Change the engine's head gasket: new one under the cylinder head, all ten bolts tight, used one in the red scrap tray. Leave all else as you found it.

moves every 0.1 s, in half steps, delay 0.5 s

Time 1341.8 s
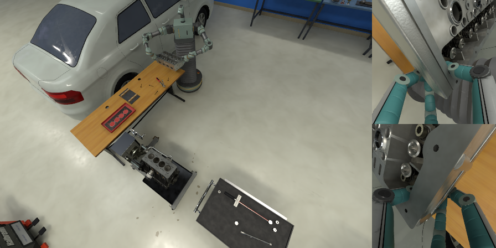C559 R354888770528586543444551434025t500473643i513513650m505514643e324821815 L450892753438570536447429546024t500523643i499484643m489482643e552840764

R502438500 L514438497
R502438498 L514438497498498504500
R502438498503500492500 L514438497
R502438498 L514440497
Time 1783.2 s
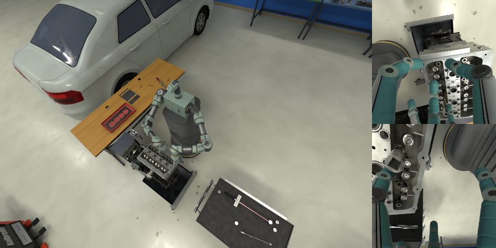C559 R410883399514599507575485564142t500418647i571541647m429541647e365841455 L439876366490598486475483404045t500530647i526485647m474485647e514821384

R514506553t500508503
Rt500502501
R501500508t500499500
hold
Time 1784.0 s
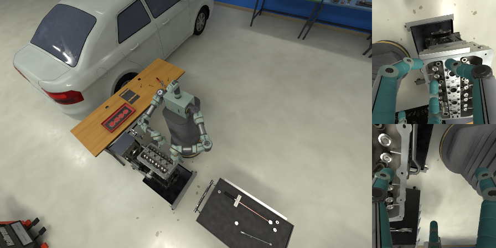C559 R407885416514599505575486565142t500420647i571541647m429541647e353844463 L439876366490598485476483404045t500530647i526485647m474485647e514821384

R522488437
R513488434t500494497
R495490434t500487495
R479496476t500486495
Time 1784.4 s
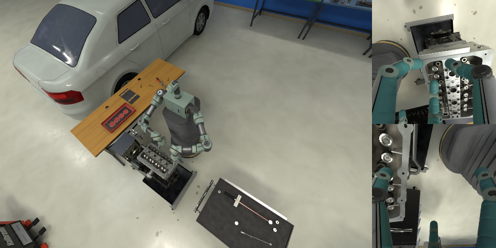C559 R407885414514599506575486565142t500418647i571541647m429541647e354844462 L438876366490598485475483405045t500530647i526485647m474485647e514821383

R477498529t500495498
R475500565t500501500e447520534
R475502573t500503501
R490506573
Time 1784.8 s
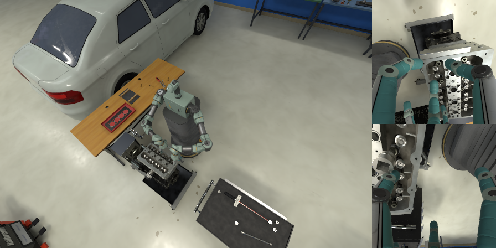C559 R411884402514599506575485564142t500424649i571541647m429541647e363842456 L439876366490598485476483405045t500530647i526485647m474485647e514821384

R509510567t500508504
R519504524t500506503
R517496472t500501501
R518490440
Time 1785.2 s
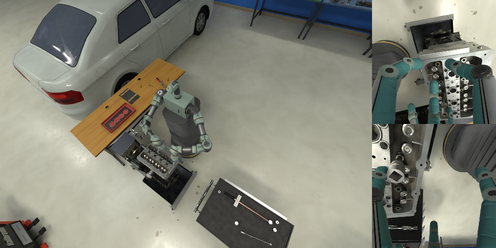C559 R406884406513599505575487565142t500411644i571541647m429541647e358843459 L438876366490598485475483405045t500530647i526485647m474485647e514821383

R519490436t500499499
R511488434t500494497
R495488436t500487495
R482496480t500487495
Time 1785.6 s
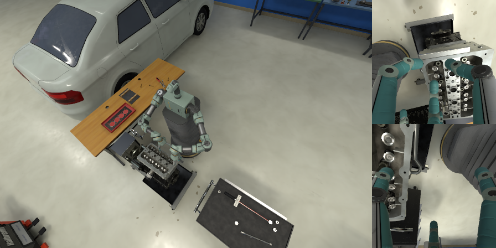C559 R408885412514599506575486565142t500419648i571541647m429541647e356844461 L439876366490598485476483404045t500530647i526485647m474485647e514821384

R479500530t500497499e474514517
R475502565t500501501
R475502571t500503501
R489506571
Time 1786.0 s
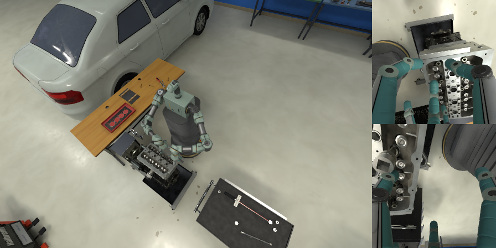C559 R411884402514599506575485564142t500423648i571541647m429541647e363842456 L439876366490598485476483405045t500530647i526485647m474485647e514821384

R509508567t500509504
R519502526t500508503
R517496474t500502501
R520492442
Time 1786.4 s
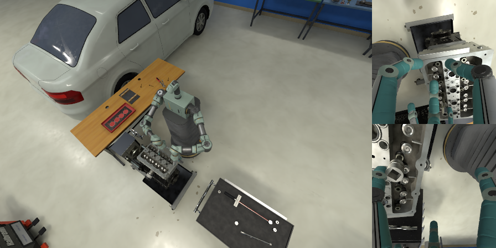C559 R407884405513599505575486565142t500411644i571541647m429541647e361842457 L438876366490598485475483405045t500530647i526485647m474485647e514821383

R519490436t500498499
R511488434t500493497e561494465 L498498502
R493490436t500487495
R480496478t500486495
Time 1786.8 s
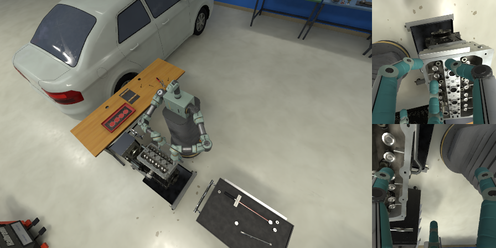C559 R408885412514599505575486565142t500420647i571541647m429541647e356844461 L439876366490598485475483405045t500530647i526485647m474485647e514821384

R477500531t500496499
R475502565t500501501
R475504573
R489506571t500505502
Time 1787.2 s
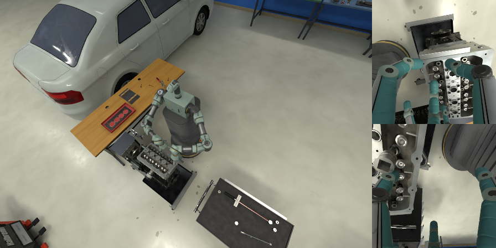C559 R411884402514599506575486565142t500423648i571541647m429541647e363842456 L439876366490598485476483404045t500530647i526485647m474485647e514821384

R509508567t500509504
R518502522t500507503
R517494472t500501501
R520490440t500499499e559496464
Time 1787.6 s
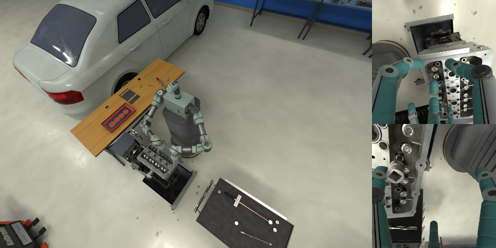C559 R407884405513599505575487565142t500411644i571541647m429541647e361843457 L438876366490598485475483405045t500530647i526485647m474485647e514821383

R520490438
R511490434t500494497
R493490436t500487496
R480496478t500487495
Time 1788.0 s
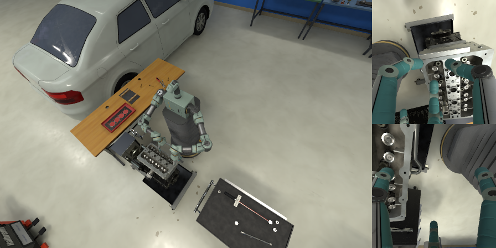C559 R408885412514599506575486565142t500420648i571541647m429541647e356844461 L439876366490598485475483404045t500530647i526485647m474485647e514821384

R479500530t500496499
R475502565t500501500
R475502573t500503501
R489506571
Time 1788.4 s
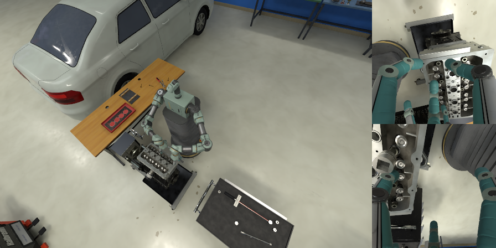C559 R411884402514599506575485564142t500423648i571541647m429541647e364843456 L439876366490598485476483404045t500530647i526485647m474485647e514821384

R509508567t500509504
R519502524t500508503
R517494472t500502501e534504480
R520492440t500499500
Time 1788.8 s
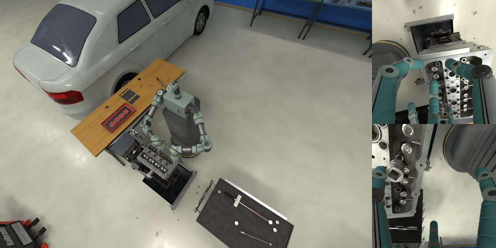C559 R407884405513599505575486565142t500411644i571541647m429541647e361843457 L438876366490598485475483405045t500530647i526485647m474485647e514821383

R520492438
R511488434t500492497
R493488436t500487495
R480494478t500486495
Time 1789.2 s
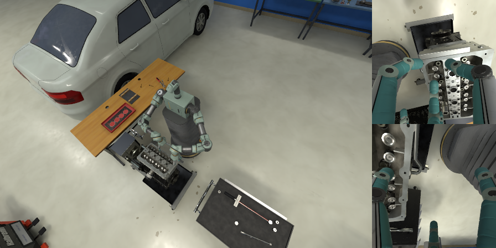C559 R408885412514599505575486565142t500420647i571541647m429541647e356844461 L439876366490598485475483405045t500530647i526485647m474485647e514821384

R477500531t500496498
R475504565t500501501
R475504571t500503501
R489506571t500505502
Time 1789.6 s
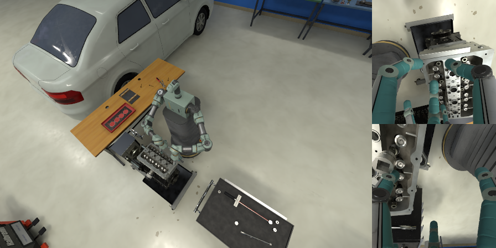C559 R411884400514599506575485564142t500420647i571541647m429541647e366842455 L439876366490598485475483404045t500530647i526485647m474485647e514821384

R507508572t500509504
R513506551t500507503
R507502525t500502501
Rt500499500
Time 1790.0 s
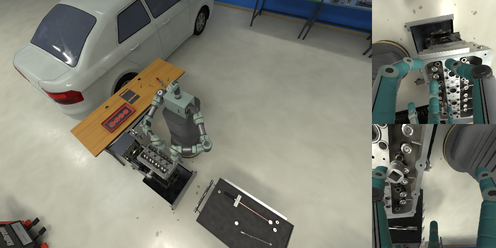C559 R407885405513599505575486565142t500411644i571541647m429541647e361843457 L438876366490598485475483405045t500530647i526485647m474485647e514821383

Rt500498499
hold
hold
R500496504
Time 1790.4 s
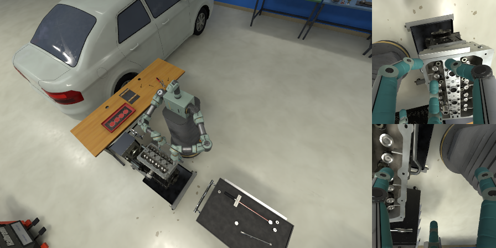C559 R407886416514599505575486565142t500420648i571541647m429541647e353845463 L439876366490598485476483404045t500530647i526485647m474485647e514821384

R503494490e515506492
R508492461
R514490440
R521490435
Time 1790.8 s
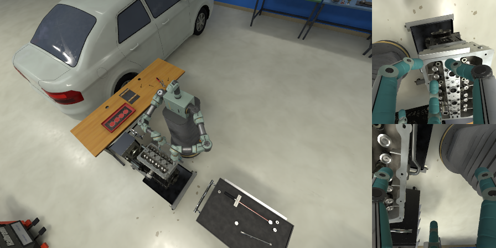C559 R407886415514599506575486565142t500418647i571541647m429541647e353845463 L438876366490598485475483404045t500530647i526485647m474485647e514821384

R518488438
R505486429t500490497
R487492453t500487495
R478498504t500491496
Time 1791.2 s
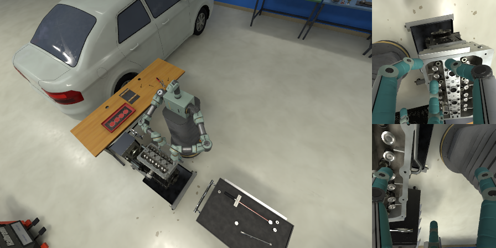C559 R408886412514599506575486565142t500418647i571541647m429541647e355845462 L438876366490598485475483405045t500530647i526485647m474485647e514821384

R477502553t500499500
R473502571t500502501
R481502572e451518533
R500508574t500508503e463524530
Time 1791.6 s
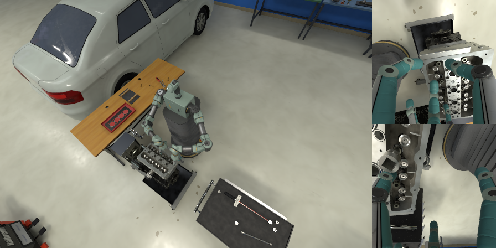C559 R410884399514599507575485564142t500418647i571541647m429541647e366842454 L439876366490598486475483404045t500530647i526485647m474485647e514821384

R515506549t500509504e487518513
R518500496t500504502
R517494452t500501500
R521492435t500499499
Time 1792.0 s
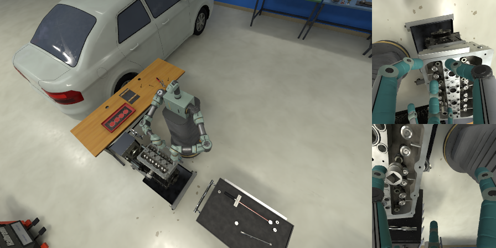C559 R405885408513599505575487565142t500411644i571541647m429541647e357843460 L438876366490598485475483405045t500530647i526485647m474485647e514821383

R516490438t500497499
R503486429t500488496
R485490453t500485495
R478498504t500490496
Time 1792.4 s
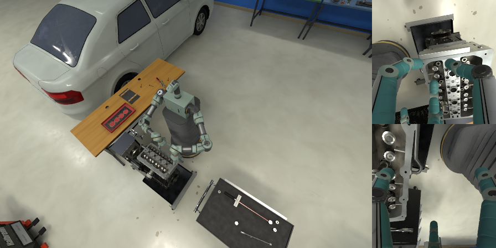C559 R408886410514599506575486565142t500421648i571541647m429541647e358845460 L439876366490598485476483404045t500530647i526485647m474485647e514821384

R477502553t500499500 L499496506502478504500
R473504571t500503501 L499494508505440510500
R481504572 L501494508509402513500
R500508572t500508503e463522530 L500496504512384517500
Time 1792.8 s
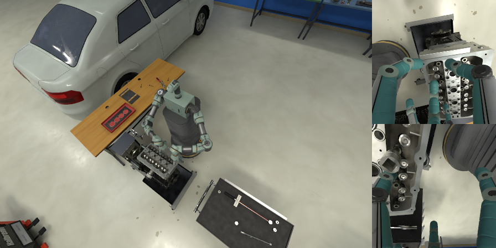C559 R410884399514599507575485564142t500418647i571541647m429541647e367842454 L439876366490598486475483404045t500530647i526485647m474485647e514821384

R515506549t500509504 L500496502512378519500
R518498496t500503502 L502498502512378519500
R517492454t500499500 L500496502512378517500
R521490435 L500498502512378517500
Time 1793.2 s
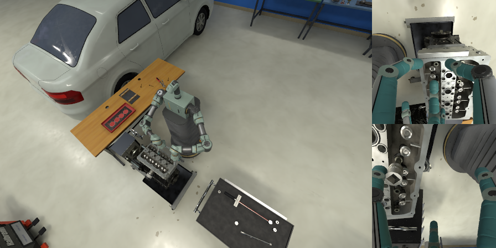C559 R406885406513599505575487565142t500411644i571541647m429541647e360843458 L438876366490598485495485401045t500530647i526485647m474485647e514820383

R516490438t500498499 L498496502512378517500
R503488431t500491496 L498498502512378519500
R485492455t500488495 L498498500512378519500
R480498504t500492497 L498498502512378519500
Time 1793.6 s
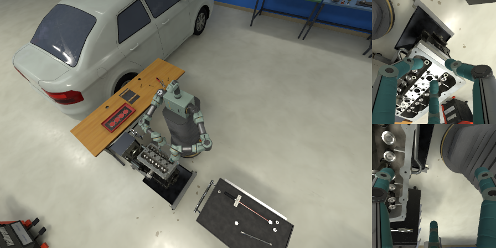C559 R408886412514599506575486565142t500419648i571541647m429541647e355846462 L439876366490598485563495422045t500530647i526485647m474485647e514817384

R477502551t500499500 L498496504512378519500
R473502569t500502501 L499494508512378519500
R481502570e451520535 L501494506512378519500
R498508575t500508504 L501496506512378519500
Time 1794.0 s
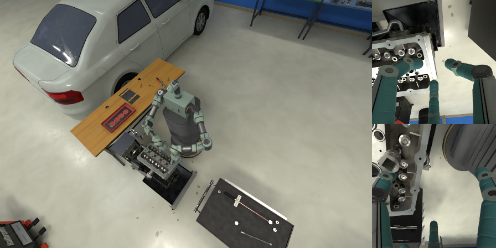C559 R411885400514599506575485564142t500420647i571541647m429541647e365843455 L439876366490598485598507484045t500530647i526485647m474485647e514814384

R511490567t500509504 L502496504512378517500
R509458551 L502498502514378517500
R480440538t500501500 L500496500512380519500
R438448539t500499499 L498498502512380519500
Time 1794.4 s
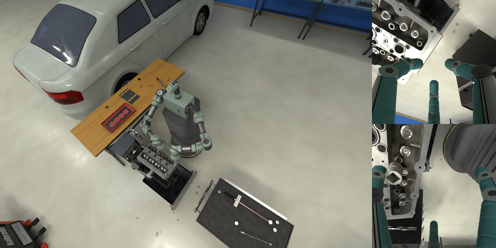C559 R405885407513599505575487565142t500411644i571541647m429541647e357844460 L438876366490598485577517562045t500530647i526485647m474485647e514810384

R400470545e427486556 L479498514510400515500
R383482550 L445500536507438509500
R381484553t500499500 L415500555
R381484551 L400502565
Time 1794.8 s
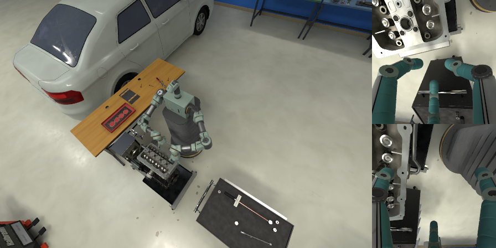C559 R407882417514599505575486565142t500420648i571541647m429541647e353844463 L439876366491599486523516596045t500530647i526485647m474485647e513808384

R382484548 L400504567
R384484548 L400504565
R385484550e448494578 L402502565
R383482550 L400502565
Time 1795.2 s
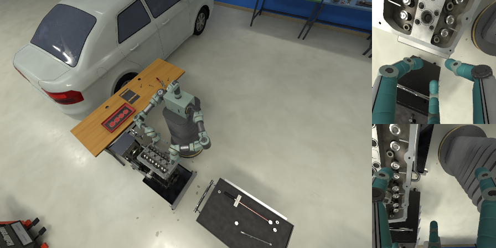C559 R391877424514599505575486565142t500418647i571541647m429541647e341839471 L434876369490598486469511595045t500530647i526485647m473485647e510804384

R404486542 L400502565
R442490526 L398504567
L417502555
L453500533
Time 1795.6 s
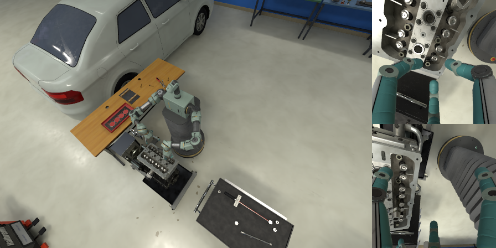C559 R368874433514599506575486565142t500418647i571541647m429541647e327836488 L414878381490598486469511594045t500530647i526485647m473485647e488801383

R504498500 L485498512
hold
hold
hold
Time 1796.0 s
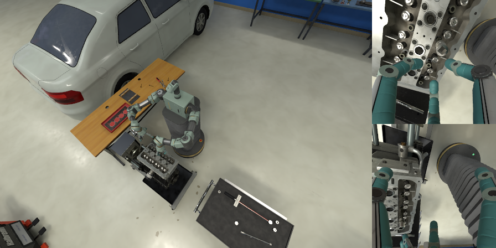C559 R355873438514599506575486565142t500418647i571541647m429541647e322835497 L398878391490598486469511594045t500530647i526485647m473485647e473800385

hold
L502498502
L504498500
R504498500
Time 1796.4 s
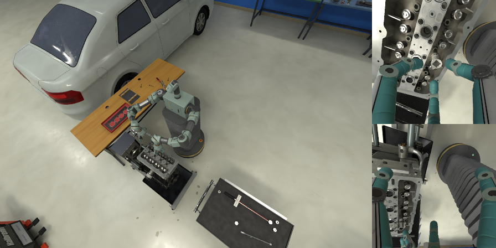C559 R355873438514599506575486565142t500418647i571541647m429541647e322835497 L394879393490598486469511594045t500530647i526485647m473485647e466800387

L504498500
hold
hold
hold
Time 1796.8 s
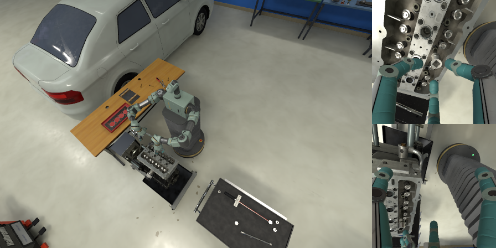C559 R355873438514599506575486565142t500418647i571541647m429541647e322835497 L394879393490598486469511594045t500530647i526485647m473485647e466800387

L500510502
L500524500
L498534500
L498534500
L498534502
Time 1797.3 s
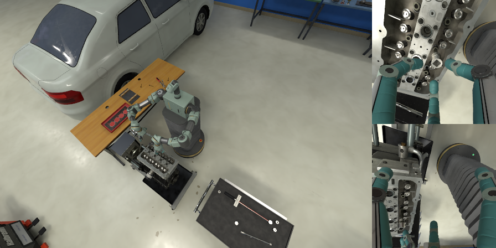C559 R356873438514599506575486565142t500418647i571541647m429541647e322835497 L395879393490598486469511594045t500530647i526485647m473485647e467800387

L500532502
L500522502
L502510502
hold
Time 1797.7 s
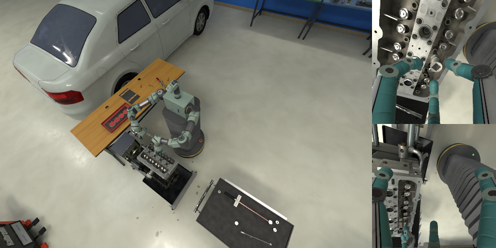C559 R356873438514599506575486565142t500418647i571541647m429541647e322835497 L394883393490598486469511594045t500530647i526485647m473485647e466803387

hold
hold
hold
Lt500491500i493504500m507504500
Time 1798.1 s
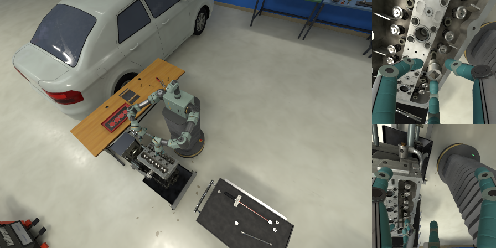C559 R356873438514599506575486565142t500418647i571541647m429541647e322835497 L394889393490598486469511594045t500530647i526485647m473485647e465807386

Lt500488500i489506500m510506500
Lt500488500i489506500m511506500
Lt500497499i496502499m504502499
Lt500494497i493504496m507504496
Lt500491495i489506493m510506494
Li489506494m510506495
Lt500493497i492505496m507504497
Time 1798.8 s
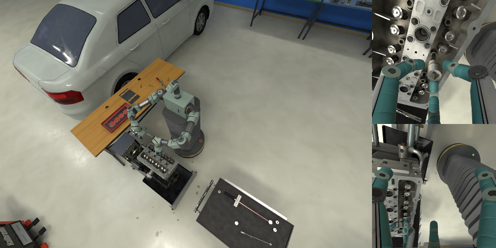C559 R356873438514599506575486565142t500418647i571541647m429541647e322835497 L394889393490598486469511594032t500523647i521488647m478488647e465807386

hold
hold
hold
hold
L504496502
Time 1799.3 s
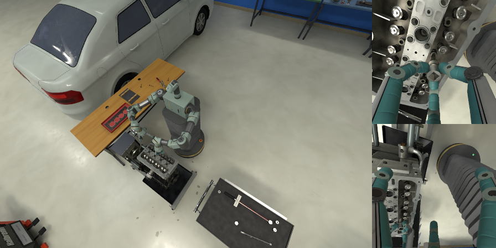C559 R356873438514599506575486565142t500418647i571541647m429541647e322835497 L394889393490598486469511594019t500518646i516491645m486492645e465807386

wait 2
L504496500
L502496498498506498500
L502496498495542492500
L502496500491584487500t500491497i491505496m508505496
L502496500488614483500t500490496i490506495m510505495
L504498500488626483500t500493497i493505497m507503497
L502498500488628481500t500492496i491506496m508504496
L502498502488628481500t500490496i490507495m510505495
L502498502486628481500t500489495i488508494m511506494
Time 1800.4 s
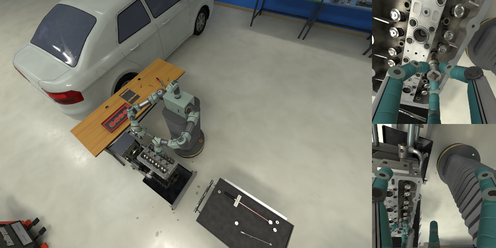C559 R356873438514599506575486565142t500418647i571541647m429541647e322835497 L393888393491598485481513597019t500518646i515491645m485492645e464807386

L504498502486626481500
L502496502488628481500
L502496502488628481500i489508494
L502496502488628481500
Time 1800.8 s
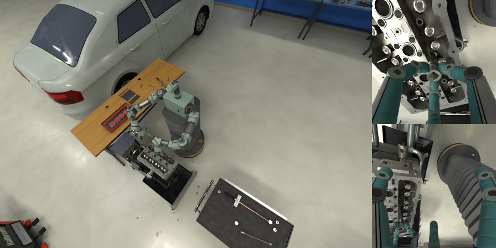C559 R356873438514599506575486565142t500418647i571541647m429541647e322835497 L394889393490599486553517583019t500518646i515491646m486492645e466811385

L502498502488628483500
L502498502486628481500e502538500
L502498502486628481500
L502496502486626481500
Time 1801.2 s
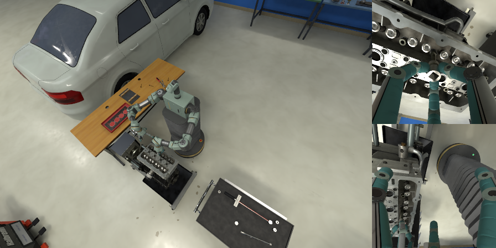C559 R356873438514599506575486565142t500418647i571541647m429541647e322835497 L393889393490598485597513522018t500517646i515491646m486492645e466816385

L502496502488626481500
L502496502488626481500
L504496502488628481500
L504496502486628481500
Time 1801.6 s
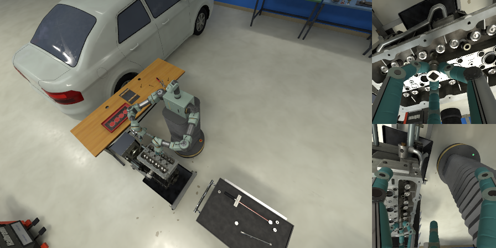C559 R356873438514599506575486565142t500418647i571541647m429541647e322835497 L394889393490598486580499440018t500517646i515491646m485492645e467822384

L504498502486628481500
L504498502486628481500i490508494m513506493
L504498502488628481500
L504496502488628481500
